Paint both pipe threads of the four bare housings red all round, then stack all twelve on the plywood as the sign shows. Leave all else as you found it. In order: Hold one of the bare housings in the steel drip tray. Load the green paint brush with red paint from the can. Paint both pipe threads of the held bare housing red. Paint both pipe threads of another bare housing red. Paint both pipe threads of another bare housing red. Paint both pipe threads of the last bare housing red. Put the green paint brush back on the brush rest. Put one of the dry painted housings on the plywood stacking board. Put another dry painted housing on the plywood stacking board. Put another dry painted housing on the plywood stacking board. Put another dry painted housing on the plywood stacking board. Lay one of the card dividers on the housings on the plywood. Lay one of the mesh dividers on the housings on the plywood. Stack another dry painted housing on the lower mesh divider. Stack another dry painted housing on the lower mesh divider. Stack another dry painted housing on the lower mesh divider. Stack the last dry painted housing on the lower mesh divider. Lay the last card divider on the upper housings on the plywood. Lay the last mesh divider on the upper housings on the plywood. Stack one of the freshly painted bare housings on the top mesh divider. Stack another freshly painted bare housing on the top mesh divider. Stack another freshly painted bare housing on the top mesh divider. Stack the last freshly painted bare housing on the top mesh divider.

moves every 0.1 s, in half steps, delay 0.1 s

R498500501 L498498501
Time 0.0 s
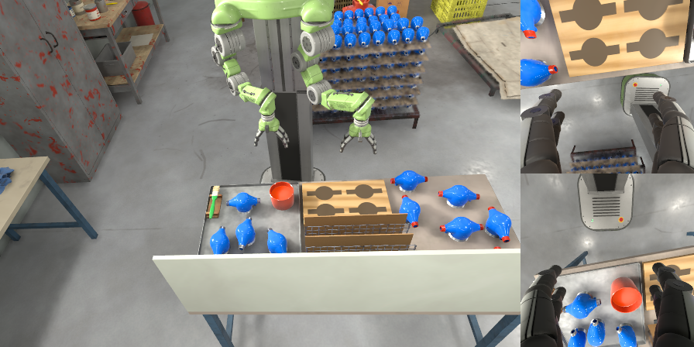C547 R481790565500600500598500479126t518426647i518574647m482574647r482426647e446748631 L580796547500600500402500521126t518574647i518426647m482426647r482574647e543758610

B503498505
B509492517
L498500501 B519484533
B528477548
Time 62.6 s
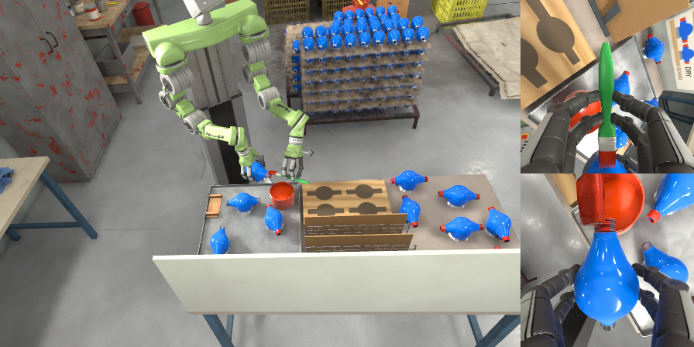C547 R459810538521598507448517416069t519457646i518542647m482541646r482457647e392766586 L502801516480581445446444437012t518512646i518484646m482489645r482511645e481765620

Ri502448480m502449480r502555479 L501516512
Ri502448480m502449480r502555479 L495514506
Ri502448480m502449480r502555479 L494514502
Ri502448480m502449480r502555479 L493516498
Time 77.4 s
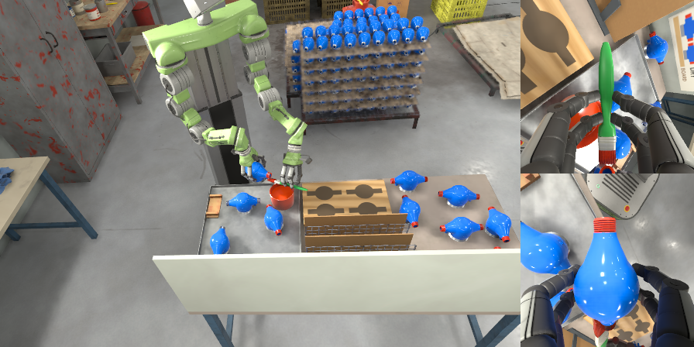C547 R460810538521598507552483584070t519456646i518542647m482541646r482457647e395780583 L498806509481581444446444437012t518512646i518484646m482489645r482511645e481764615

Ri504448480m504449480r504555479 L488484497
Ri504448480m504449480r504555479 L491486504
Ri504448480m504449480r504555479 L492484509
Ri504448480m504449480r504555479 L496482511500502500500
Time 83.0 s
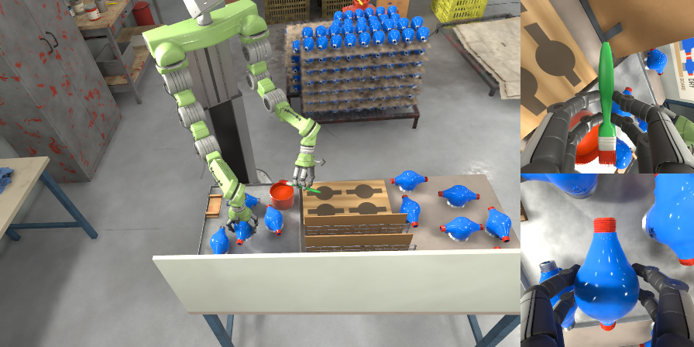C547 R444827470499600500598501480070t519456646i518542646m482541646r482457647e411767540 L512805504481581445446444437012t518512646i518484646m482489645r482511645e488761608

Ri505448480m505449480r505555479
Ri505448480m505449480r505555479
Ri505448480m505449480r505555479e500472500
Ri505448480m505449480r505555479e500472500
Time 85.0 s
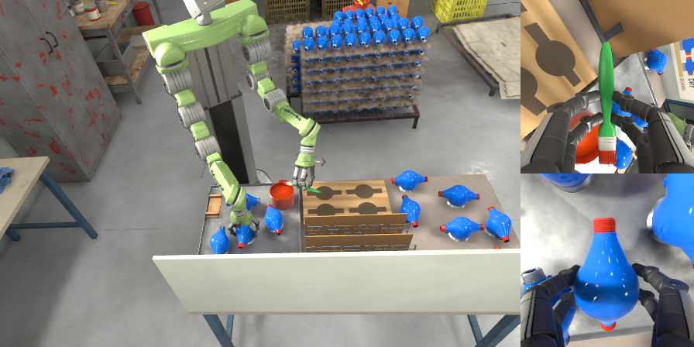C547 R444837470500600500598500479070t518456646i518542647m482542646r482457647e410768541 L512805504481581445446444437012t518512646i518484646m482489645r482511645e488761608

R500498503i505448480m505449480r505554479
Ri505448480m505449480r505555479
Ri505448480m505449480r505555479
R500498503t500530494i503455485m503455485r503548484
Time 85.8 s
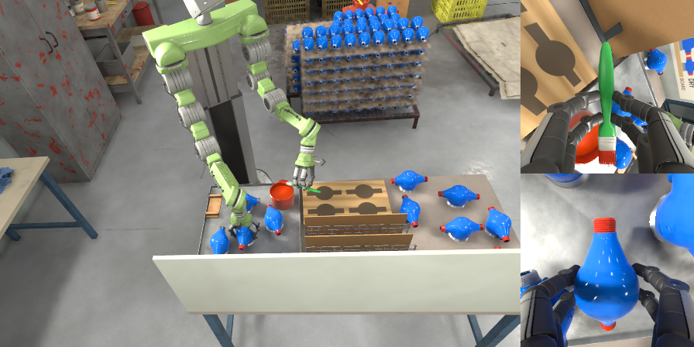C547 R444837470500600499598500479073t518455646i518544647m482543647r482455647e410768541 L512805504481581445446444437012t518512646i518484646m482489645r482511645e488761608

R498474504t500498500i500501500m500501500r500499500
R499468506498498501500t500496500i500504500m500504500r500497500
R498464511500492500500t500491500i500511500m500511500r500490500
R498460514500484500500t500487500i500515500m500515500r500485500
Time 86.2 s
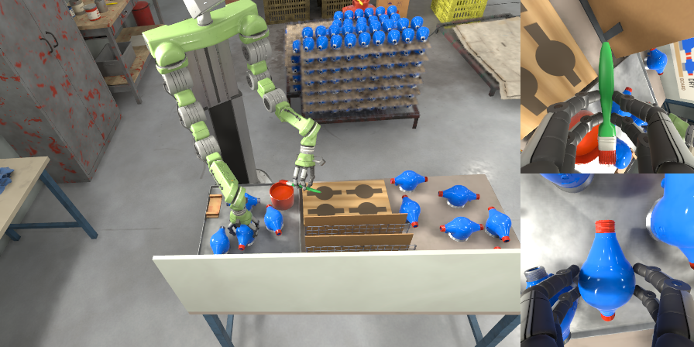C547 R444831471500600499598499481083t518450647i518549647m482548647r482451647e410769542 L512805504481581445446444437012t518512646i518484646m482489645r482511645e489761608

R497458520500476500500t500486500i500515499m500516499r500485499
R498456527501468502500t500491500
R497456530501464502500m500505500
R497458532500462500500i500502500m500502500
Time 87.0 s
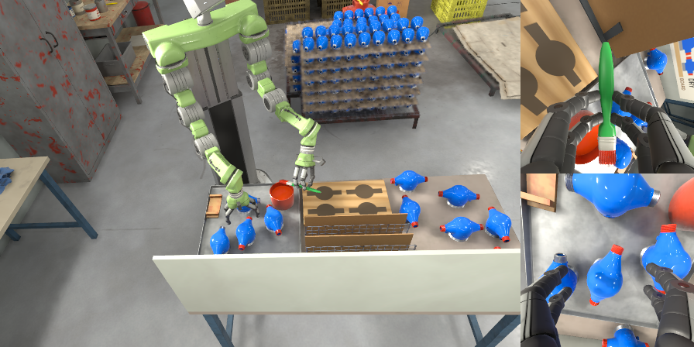C547 R443815483501600499595500530112t518436647i518564646m482564647r482436646e408772550 L512805504481581445446444437012t518512646i518484646m482489645r482511645e489761608

R497476535501462502500
R496478538501464502500
R496482538500464500500
R495484536502462499500
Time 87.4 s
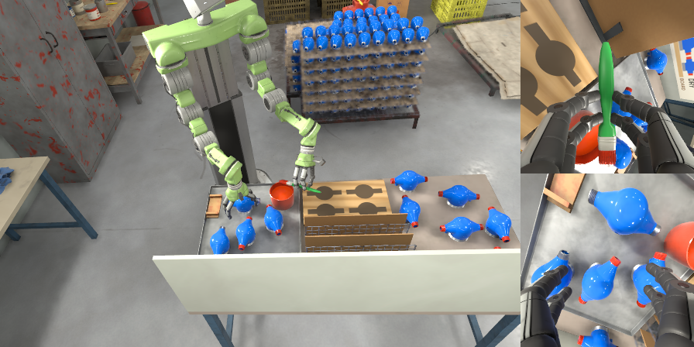C547 R443811489501600499586500551112t518436647i518564647m482564647r482436646e406772555 L512805504481581445446444437012t518512646i518484646m482489645r482511645e489761608

R495484536503462500500
R497486535501462502500
R498490537500462500500
R498492537500462500500
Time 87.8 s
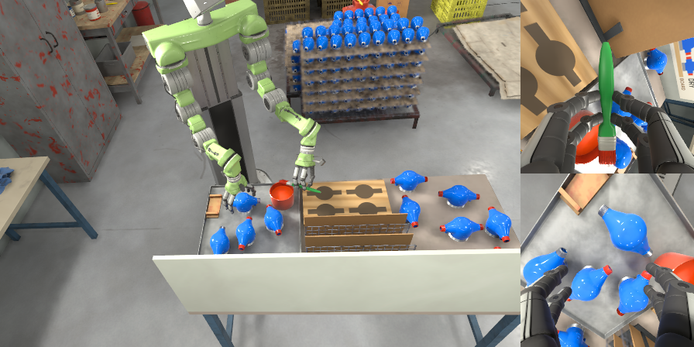C547 R442808496501600499568500573112t518436647i518564647m482564647r482436646e404771561 L512805504481581445446444437012t518512646i518484646m482489645r482511645e489761608

R495492536501462502500
R495494536501462502500
R495498536500462500500
R497502535500464500500
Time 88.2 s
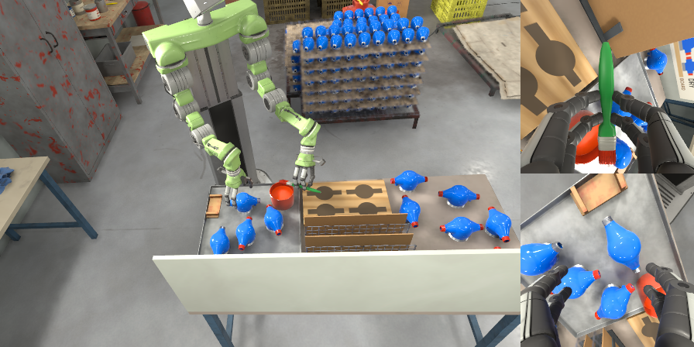C547 R441807505501600499542500591112t518436647i518564647m482564647r482436646e402770567 L512805504481581445446444437012t518512646i518484646m482489645r482511645e489761608

R495504534500464500500
R495508534503462500500
R497516532503462500500
R497522530500464500500
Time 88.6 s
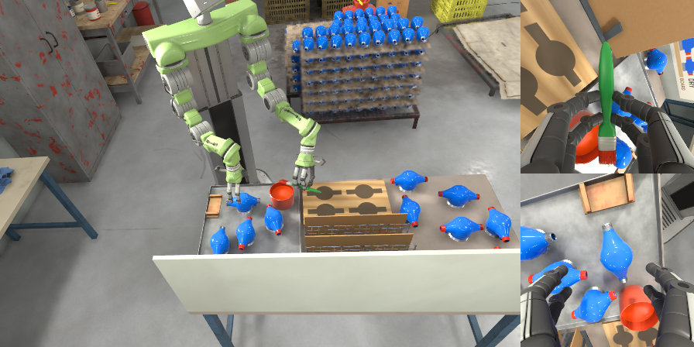C547 R441808511501600500520500598112t518436647i518564647m482564647r482436646e399771572 L512805505481581445446444437012t518512646i518484646m482489645r482511645e489761608

R497526522500470500500
R498526517500478500500
R498528511500486500500
R499528508
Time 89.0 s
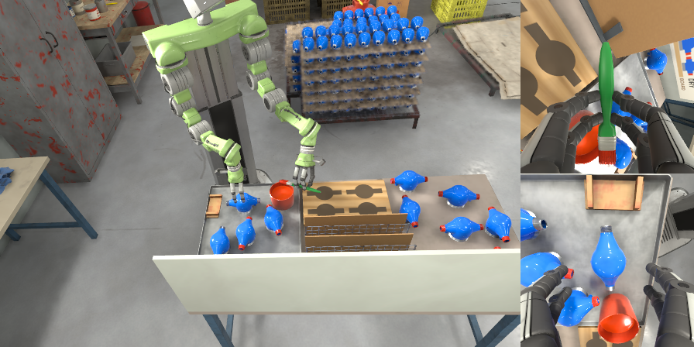C547 R441814515500600500500500600112t518436647i518564647m482564647r482436646e398774575 L512805505481581445446444437012t518512646i518484646m482489645r482511645e489761608

R499520506
hold
hold
R498498501
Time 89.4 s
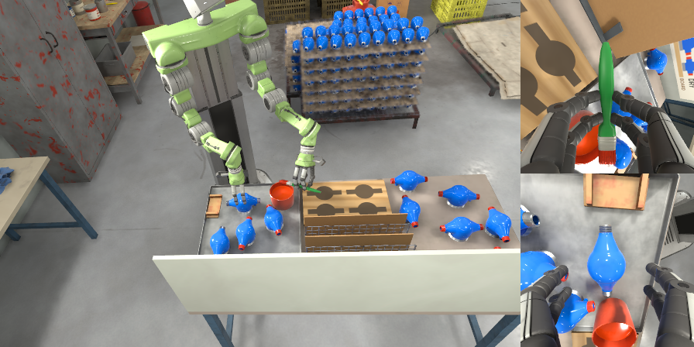C547 R441818516500600500498500600112t518436647i518564647m482564647r482436646e397775576 L512805504481581445446444437012t518512646i518484646m482489645r482511645e489761608

hold
hold
R498510501t500503500i500498500m500498500r500502500
R498526501t500509500i500492500m500492500r500508500
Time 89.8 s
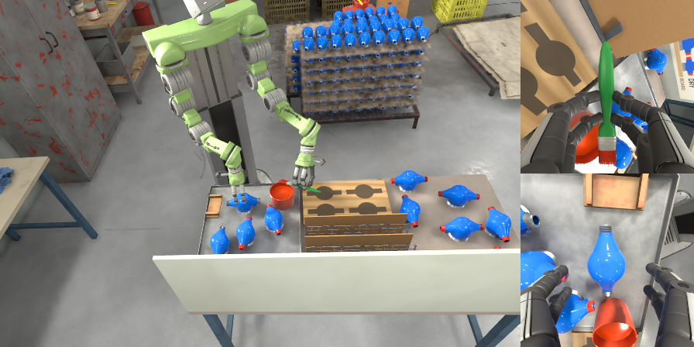C547 R441818515500600500499500600112t518436647i518564647m482564647r482436646e397776576 L512805505481581445446444437012t518512646i518484646m482489645r482511645e489761608

R497544500t500513500i500488500m500488500r500513500
R499556498i500488500m500488500r500513500
R497562500t500506500i500488500m500488500r500513500
R498560501t500503500i500488500m500488500r500513500
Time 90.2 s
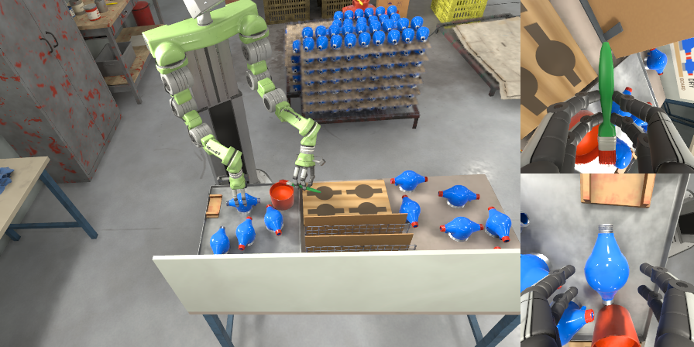C547 R440830515500600501499499600085t518449647i518550646m482550646r482451646e396780577 L512805504481581445446444437012t518512646i518484646m482489645r482511645e489761608

R498546501t500504500i500488500m500488500r500506500
R500532503t500506500i500495500m500495500r500505500
R498516501t500508500i500501500m500501500r500501500
R498506501t500509500i500501500m500501500r500501500
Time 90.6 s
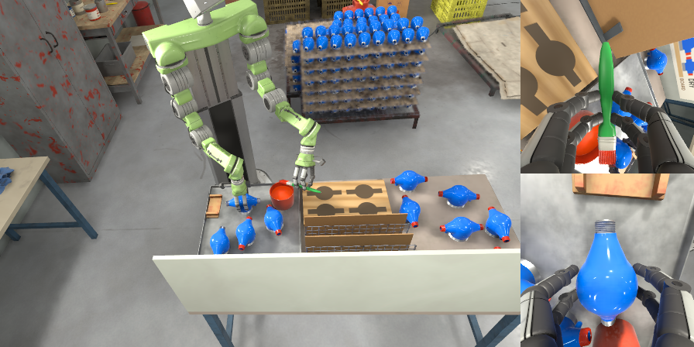C547 R440837515500600501499499600075t518453647i518544647m482544647r482455646e396782578 L512805505481581444446444437012t518512646i518484646m482489645r482511645e489761608

Rt500510499i500478497m500478497r500521498
Rt500523496i500456488m500456488r500541490
Rt500534491i500442477m500442477r500554480
Rt500535491i500445479m500445479
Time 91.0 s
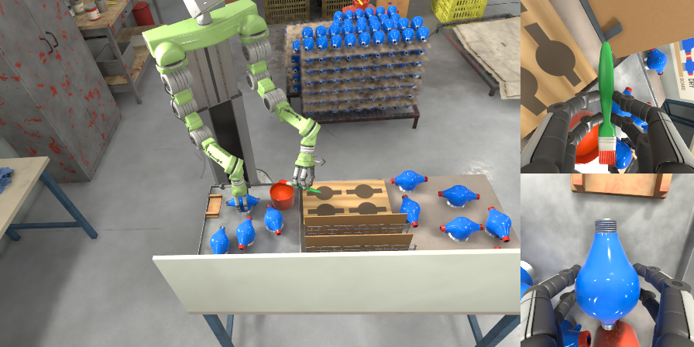C547 R440837515500600500499500600070t519456646i518542646m482542646r482457646e396783578 L512805505481581445446444437012t518512646i518484646m482489645r482511645e489761608

hold
Rm500447479
hold
hold
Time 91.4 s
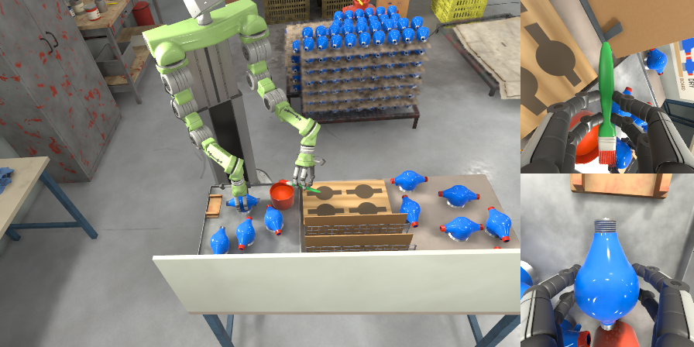C547 R440837515500600500499500600069t519457646i518542646m482542646r482457646e396783578 L512805505481581445446444437012t518512646i518484646m482489645r482511645e489761608

R498482501 L495488504499502496500
R498466501500498500500 L491478504497504490500
R501454502497494500500 L480474507493508480500
R502450506498490501500 L473476511488510474500
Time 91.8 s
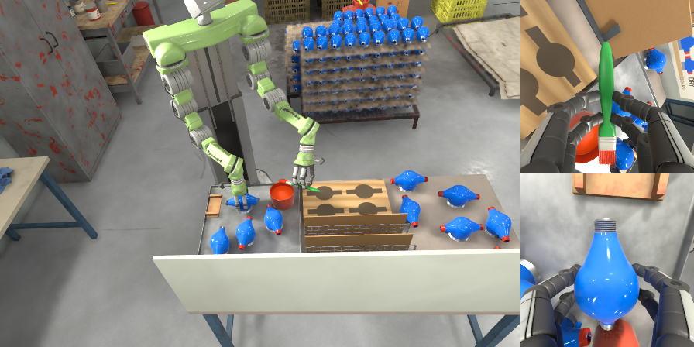C547 R440833515500600500497500600069t519457646i518542646m482542646r482457646e396781578 L511802505484581444442446439012t518512646i518484646m482489645r482511645e486761610

R504450509498480501500 L467476513485512471500
R507454510498472501500 L462482513486514468500
R507458510498464501500 L462488513485516466500
R508460511497462502500 L464494512483516468500
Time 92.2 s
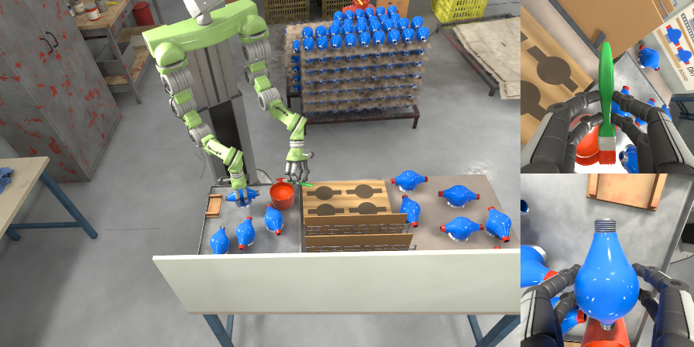C547 R441825517499600499482501598069t519457646i518542646m482542646r482457646e397778578 L505798507496577437425455451012t518512646i518484646m482489645r482511645e480765619

R510460513496460501500 L465498514481514469500
R509464516496460501500 L465502514481514469500
R509466516497462500500 L471506512482512473500
R509468516498462501500 L479514509485510481500
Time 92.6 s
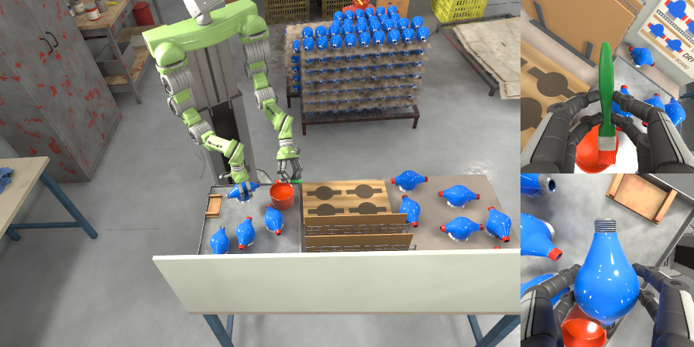C547 R444817519500600496451504587069t519457646i518542646m482542646r482457646e396775579 L497798509506567426411470465012t518512646i518484646m482489645r482511645e475770629

R510472513498460501500 L488526507492506489500
R510472513496460501500 L492542506
R509474516494462499500 L493560508
R509474516496462498500 L494570509
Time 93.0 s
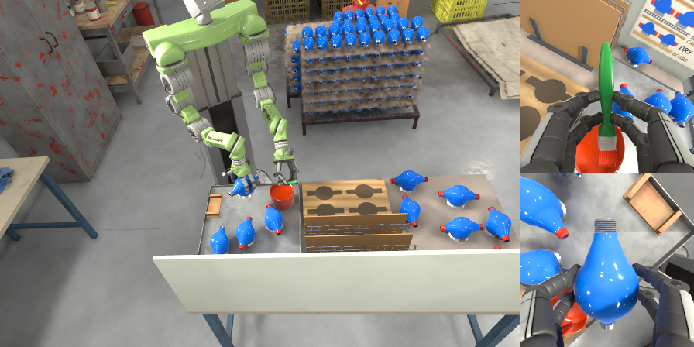C547 R446812522501600493428505569069t519457646i518542646m482542646r482457646e396772581 L495807510507564424409473469012t518512646i518484646m482489645r482511645e474773633

R509476516497460500500 L494562509
R509476516497460500500 L496544508
R509478516496462498500 L498508504499500498500
R509480516498462497500 L500474500
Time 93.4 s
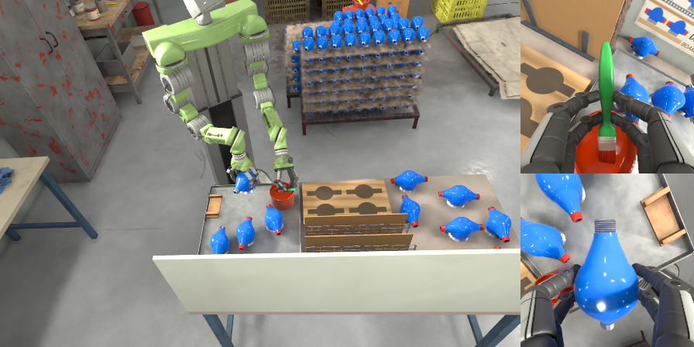C547 R448808525504600491412507546069t519457646i518542646m482542646r482457646e395770583 L495816511507564424409474469012t518512646i518484646m482489645r482511645e473776634

R509480516499460498500 L503446498
R509480516497460500500 L505436496501500502500
R509482516496462498500 L512440499503498508500
R509484516498462497500 L517454502506494515500
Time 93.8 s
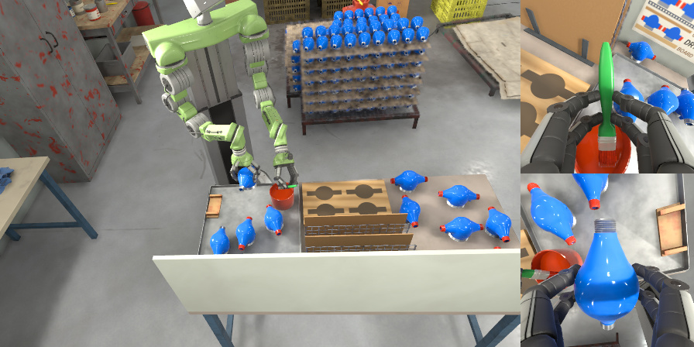C547 R450805527507599491403509522069t519457646i518542646m482542646r482457646e394768584 L496806510507564424409473469012t518512646i518484646m482489645r482511645e474773632

R509484516498460497500 L523472507511490522500
R509486516498460497500 L528484511514488525500
R508486514498462497500 L532494513515488529500
R510486513498462497500 L534500515516488531500
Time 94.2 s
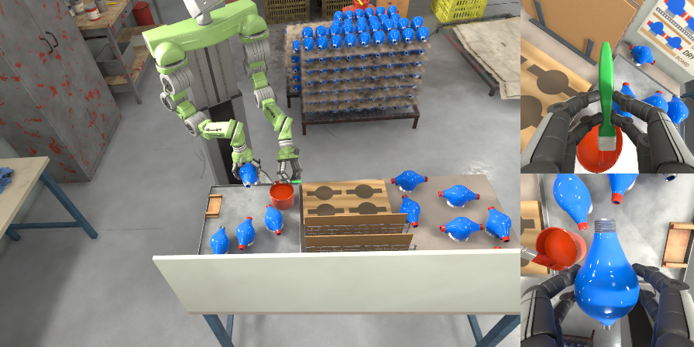C547 R453802530512599492401511490069t519457646i518542646m482542646r482457646e393767586 L502801512500572431418460459012t518512646i518484646m482489645r482511645e476769627

R509490516499460496500 L534502515517486532500
R509490516499460496500 L532502516516486531500
R508492514499462496500 L532502516516486531500
R508494514498462497500 L531500517516488528500
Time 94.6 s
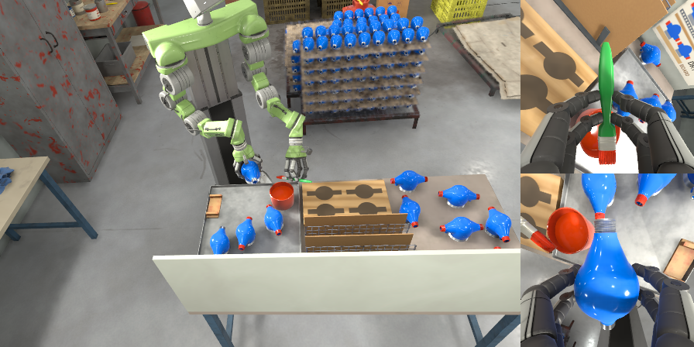C547 R455801533516599495408513462069t519457646i518542646m482542646r482457646e392766586 L508802515489578439434448446012t518512646i518484646m482489645r482511645e481765622

R508496514499460496500 L521500517514490525500
R508498514500460497500 L507502520510492520500
R507502512500462497500 L491504522507494512500
R507504512499462496500 L483504521
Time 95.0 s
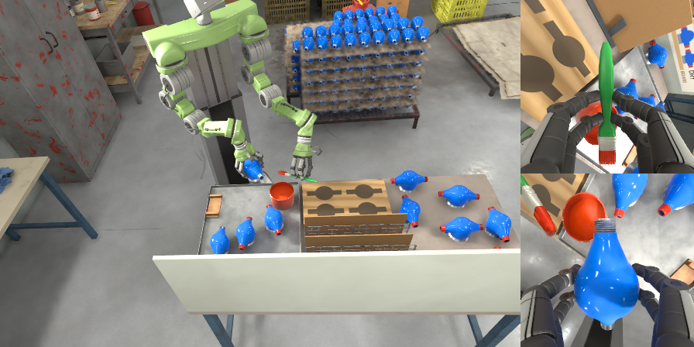C547 R457802535519598500423515438069t519457646i518542646m482542646r482457646e392765586 L511803519481581444445444438012t518512646i518484646m482489645r482511645e483762620

R507508512499462496500i501447479m501447479r501554480 L484500512501500502500
R505512514502462496500i501447479m501447479r501554480 L492500506
R504516509500468497500i501447479m501447479r501554480
R504518505500476497500i501447479m501447479r501554480
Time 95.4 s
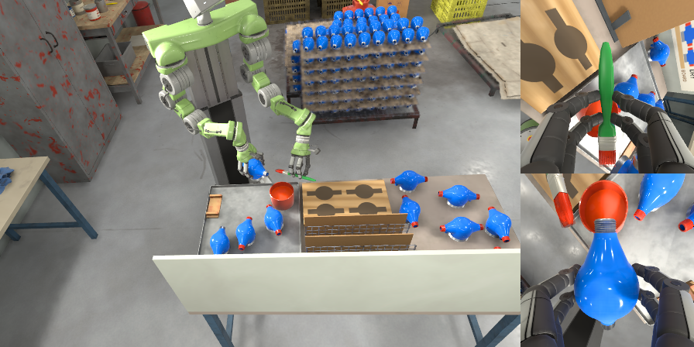C547 R458805538521598506441517421069t519457646i518542646m482542646r482457646e393765586 L509803520480581445446444437012t518512646i518484646m482489645r482511645e483763621

R502522506500486497500i501446479m501447479r501554480
R499522506i501446479m501447479r501554480
R498512504i501446479m501447479r501554480
Ri501447479m501447479r501554480
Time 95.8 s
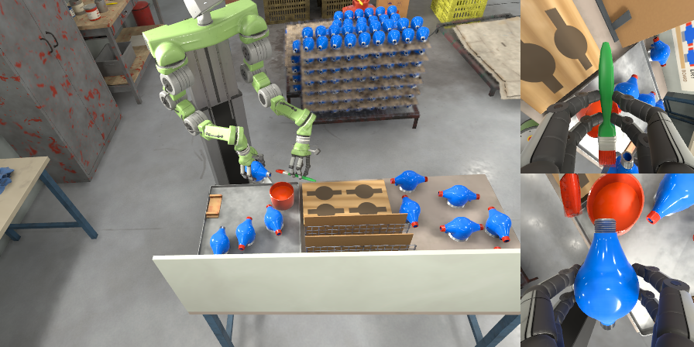C547 R459810538521597507448518416069t519457646i518542646m482542646r482457646e392767586 L509803520480581445446444437012t518512646i518484646m482489645r482511645e483763621

R498494501500500500500i502447479m502447479r502554480
Ri502446479m502447479r502554480
Ri502446479m502447479r502554480
R498496501i502446479m502447479r502554480
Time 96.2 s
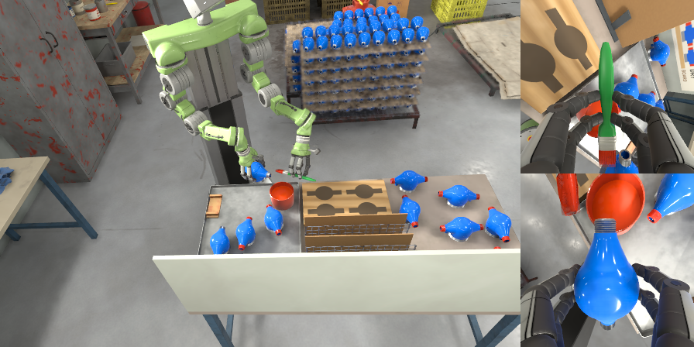C547 R459810538521597507448518416069t519457646i518542646m482542646r482457646e392767586 L509803520480581445446444437012t518512646i518484646m482489645r482511645e483763621

Ri502447479m502447479r502554480
Ri502447479m502447479r502554480
Ri502446479m502447479r502554480
R498496501i502446479m502447479r502554480
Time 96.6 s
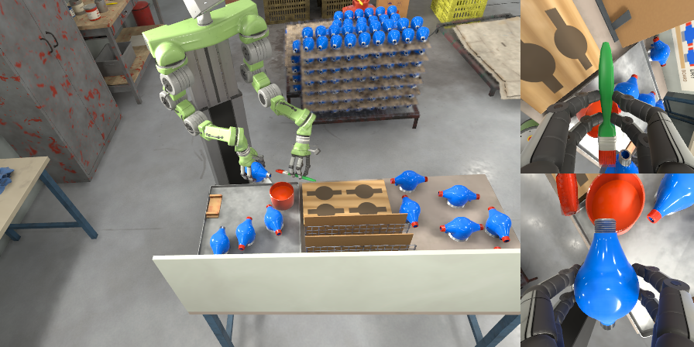C547 R459810538521597507448518416069t519457646i518542646m482542646r482457646e392767586 L509803520480581445446444437012t518512646i518484646m482489645r482511645e483763621

Ri502446479m502447479r502554480
Ri502447479m502447479r502554480
Ri502447479m502447479r502554480
Ri502446479m502447479r502554480
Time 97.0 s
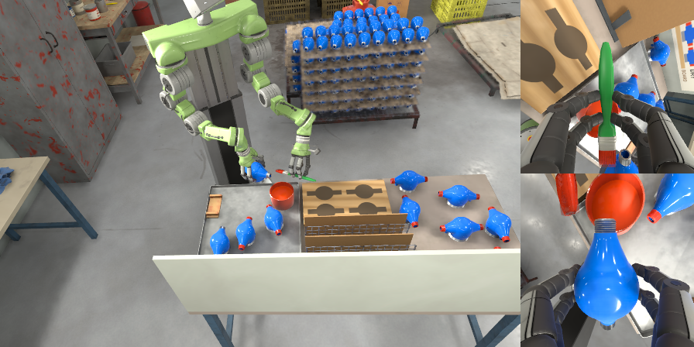C547 R459810538521597507448518416069t519457646i518542646m482542646r482457646e392767586 L509803520480581445446444437012t518512646i518484646m482489645r482511645e483763621

Ri502446479m502447479r502554480 L491500502
Ri502446479m502447479r502554480 L477508503
Ri502446479m502447479r502554480 L468512497
Ri502446479m502447479r502554480 L466510491
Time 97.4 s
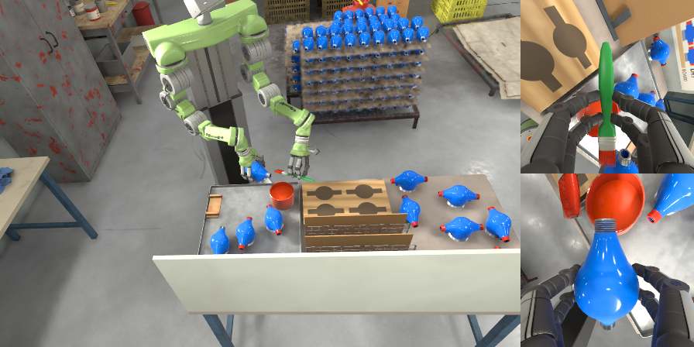C547 R459810538521597507448518416069t519457646i518542646m482542646r482457646e392767586 L506805520480581445446444437012t518512646i518484646m482489645r482511645e481763622

Ri502446479m502447479r502554480 L473512488
Ri502446479m502447479r502554480 L482518486
Ri502446479m502447479r502554480 L490518487
Ri502446479m502447479r502554480 L496510488
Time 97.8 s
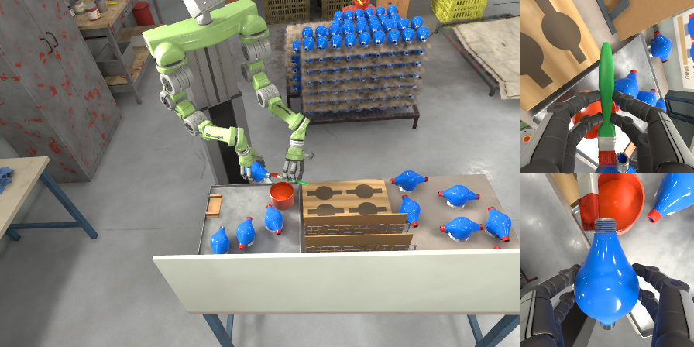C547 R459810538521597507448518416069t519457646i518542646m482542646r482457646e392767586 L501809517480581445445444437012t518512646i518484646m482489645r482510645e481764621

Ri502446479m502447479r502554480 L499502488
Ri502446479m502447479r502554480 L500498487
Ri502446479m502447479r502554480 L498496487
Ri502446479m502447479r502554480 L494496489
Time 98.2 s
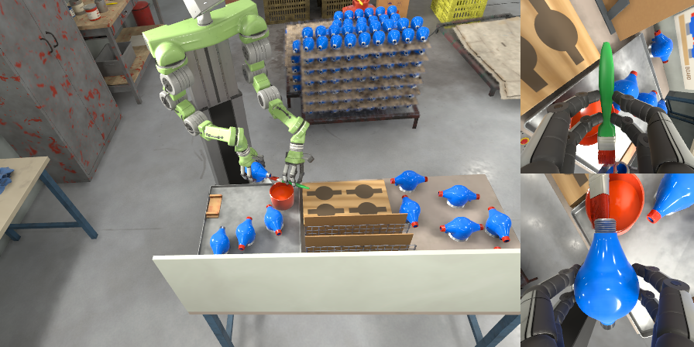C547 R459810538521597507448518416069t519457646i518542646m482542646r482457646e392767586 L501809514480581445445444438012t518512646i518484646m482489646r482511645e482764619

Ri502446479m502447479r502554480 L488490487
Ri502446479m502447479r502554480 L479478479
Ri502446479m502447479r502554480 L476474475
Ri502446479m502447479r502554480 L479474479
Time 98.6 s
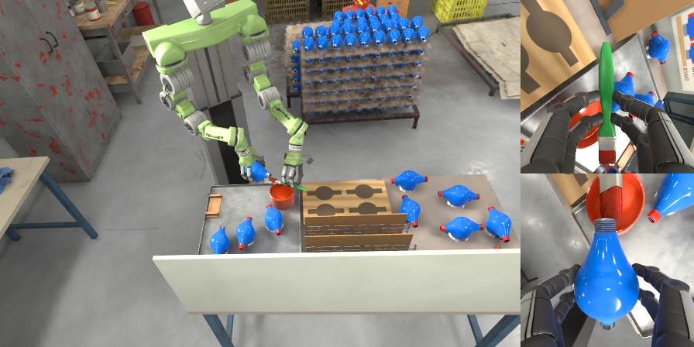C547 R459810538521597507448518416069t519457646i518542646m482542646r482457646e392767586 L498807510481581445446444437012t518512646i518484646m482489645r482511645e482763615

Ri502446479m502447479r502554479 L483480488
Ri502446479m502447479r502554479 L489484498
Ri502447479m502447479r502554480 L490484507
Ri502447479m502447479r502554480 L492484509
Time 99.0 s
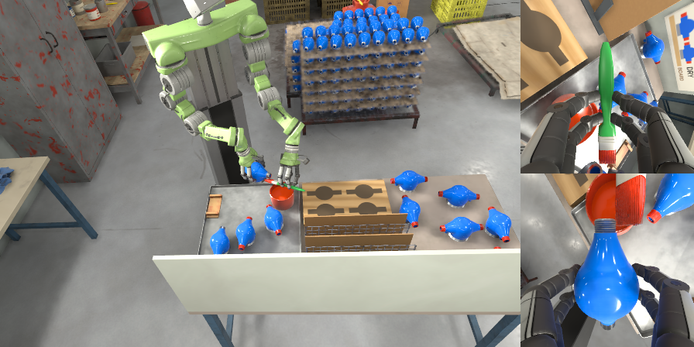C547 R459810538521597507448518416069t519457646i518542646m482542646r482457646e392767586 L495803507481581445446444437012t518512646i518484646m482489646r482511645e481762615

Ri503447479m503447479r503554479 L496482511t501469481i499546468m499544465r499458468
Ri503447479m503447479r503554479 L502478516e499500506
Ri503447479m503447479r503554480 L505478516e502500506
Ri503446479m503447479r503554480 L507486512e502498503
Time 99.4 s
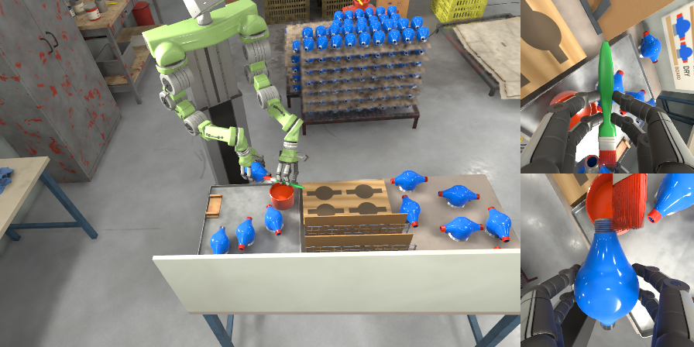C547 R459811538521597507448518416069t519457646i518542646m482542646r482457646e392768586 L495799510481581444446444437012t519512646i518484646m482489645r482511645e481761616

Ri503446479m503447479r503554480 L509490508e503496500
Ri503447479m503447479r503554479 L513494508e504498499
Ri503447479m503447479r503554479 L513498510e503500500
Ri503446479m503447479r503554480 L510500513e501500504
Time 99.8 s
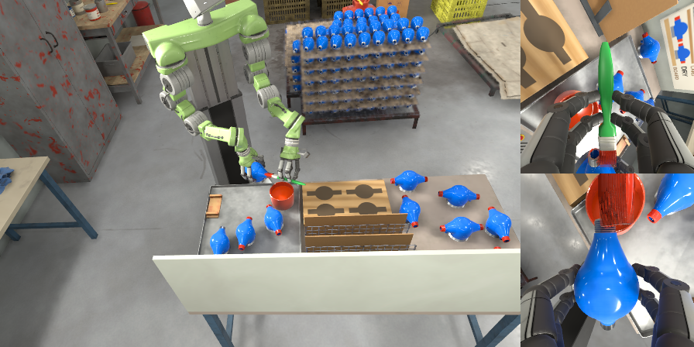C547 R459811538521597508448518416069t519457646i518542646m482542646r482457646e392767586 L498798511480581445446444437012t519512646i518484646m482489645r482511645e481761617

R498494501i503446479m503447479r503554480 L511508517e500504510
Ri503446479m503447479r503554480 L518516527e499508516
Ri503446479m503447479r503554479 L520522530e499512518
Ri503446479m503447479r503554479 L517520525
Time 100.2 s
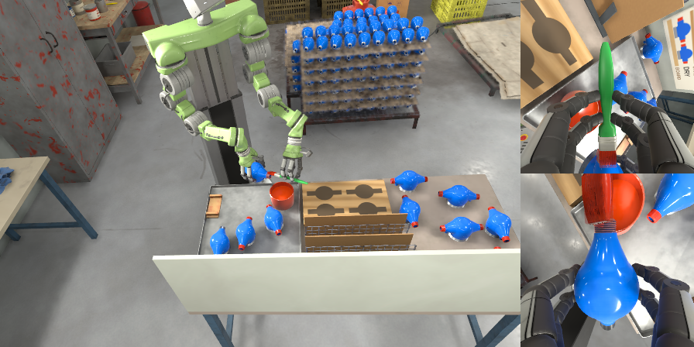C547 R459811538521597508448518416069t519457646i518542646m482542646r482457646e392767586 L501800515480581445446444437012t519512646i518484646m482489645r482511645e481762620

Ri503446479m503447479r503554479 L511518517
Ri503446479m503447479r503554480 L501514512
Ri503446479m503447479r503554480 L496514508
Ri503446479m503447479r503554479 L492514503
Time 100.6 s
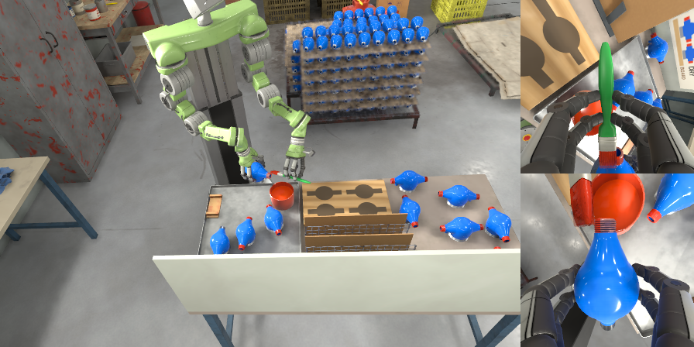C547 R459811538521597508448518416069t519457646i518542646m482542646r482457646e392768586 L502804518480581445446444438012t519512646i518484646m482489645r482511645e481764622

Ri503446479m503447479r503554479 L493516498
Ri503446479m503447479r503554479 L493520490
Ri503446479m503447479r503554479 L493518488
Ri503446479m503447479r503554479 L495510486
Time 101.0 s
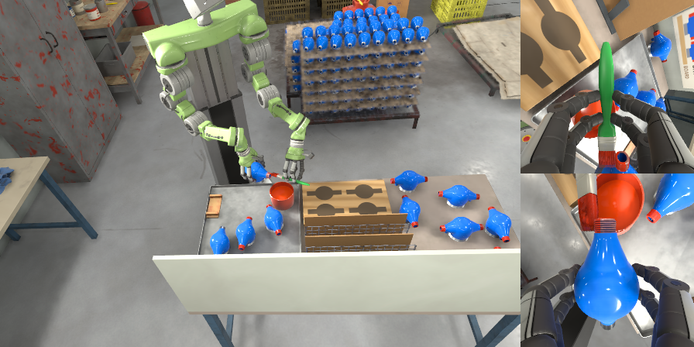C547 R459810538521597507448518416069t519457646i518542646m482542646r482457646e392768586 L501808517480581445445444438012t519512646i518484646m482489645r482510645e481765621

Ri503446479m503447479r503554479 L498502487
Ri503446479m503447479r503554479 L500500487
Ri503446479m503447479r503554479 L499498488
Ri503446479m503447479r503554479 L494494489
